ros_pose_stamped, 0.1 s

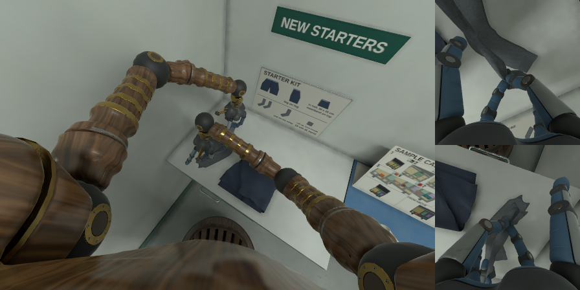R 521 145 937, 0 1 -100, 80 60 0, 0, tips 0 -9 179, 125 0 174, -1 10 179, -116 0 177. L 757 26 938, 0 0 -100, 28 96 0, 0, tips 0 8 179, 115 0 177, 0 -10 179, -116 0 177. Base. Head 10 58. Camera 107 13 1736, 52 9 -85, 18 -98 0
right_pose: {position: {x: 0.5212, y: 0.1451, z: 0.9367}, orientation: {x: -0.446, y: -0.895, z: -0.003, w: 0.004}}
right_gripper: {position: 0.0000}
right_thumb: {thumb_x: 0.0000, thumb_y: -0.0089, thumb_z: 0.1791}
right_index: {index_x: 0.1245, index_y: 0.0001, index_z: 0.1739}
right_middle: {middle_x: -0.0005, middle_y: 0.0100, middle_z: 0.1789}
right_ring: {ring_x: -0.1157, ring_y: 0.0000, ring_z: 0.1767}
left_pose: {position: {x: 0.7568, y: 0.0261, z: 0.9379}, orientation: {x: -0.140, y: -0.990, z: -0.001, w: 0.001}}
left_gripper: {position: 0.0000}
left_thumb: {thumb_x: 0.0000, thumb_y: 0.0081, thumb_z: 0.1794}
left_index: {index_x: 0.1154, index_y: 0.0000, index_z: 0.1770}
left_middle: {middle_x: -0.0002, middle_y: -0.0105, middle_z: 0.1794}
left_ring: {ring_x: -0.1156, ring_y: 0.0000, ring_z: 0.1770}
base: {forward: 0.0000, left: 0.0000, turn_left: 0.000}
head: {pan: 0.176, tilt: 1.014}

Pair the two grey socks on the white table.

right_pose: {position: {x: 0.5117, y: 0.1245, z: 0.9350}, orientation: {x: -0.446, y: -0.895, z: 0.000, w: 0.004}}
right_thumb: {thumb_x: 0.0000, thumb_y: 0.0216, thumb_z: 0.1563}
right_index: {index_x: 0.1295, index_y: 0.0000, index_z: 0.1705}
right_middle: {middle_x: 0.0004, middle_y: -0.0319, middle_z: 0.1441}
right_ring: {ring_x: -0.1160, ring_y: 0.0000, ring_z: 0.1763}
left_pose: {position: {x: 0.7468, y: 0.0042, z: 0.9359}, orientation: {x: -0.140, y: -0.990, z: -0.001, w: 0.002}}
left_thumb: {thumb_x: 0.0000, thumb_y: -0.0232, thumb_z: 0.1565}
left_index: {index_x: 0.1153, index_y: 0.0000, index_z: 0.1771}
left_middle: {middle_x: -0.0002, middle_y: 0.0324, middle_z: 0.1444}
left_ring: {ring_x: -0.1152, ring_y: 0.0000, ring_z: 0.1772}
base: {forward: -0.0001, left: 0.0001, turn_left: 0.000}
head: {pan: 0.173, tilt: 1.014}
